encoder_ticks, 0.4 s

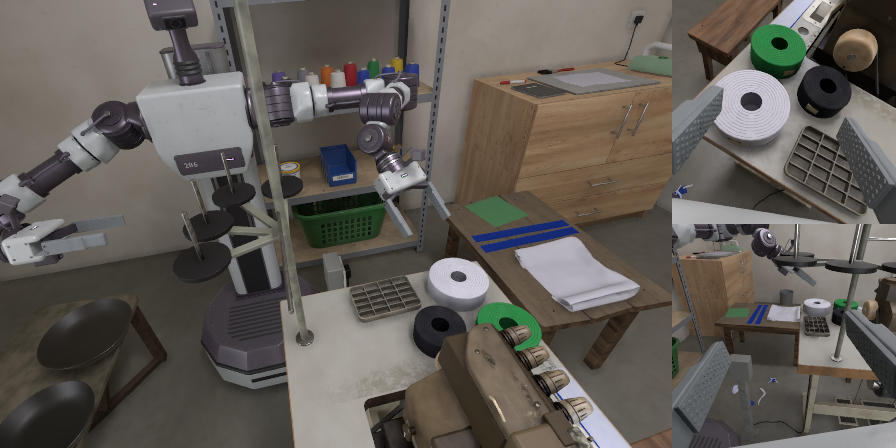R joints 48 57 -29 102 -58 53 -139, 458 -154 266, -10 99 -7, 96 11 27, 104. L joints 113 90 -107 131 -63 -42 -41, 498 483 174, 76 28 -58, 34 -94 0, 104. Torso joints 606. Camera 1061 187 625, -80 13 -59, 21 98 -6
2592,2699,1720,3212,1393,2651,462,104,3338,3070,833,3534,1332,1575,1583,104,606

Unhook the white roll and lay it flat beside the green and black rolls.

2591,2700,1720,3213,1394,2650,462,104,3340,3071,836,3536,1327,1581,1588,104,606
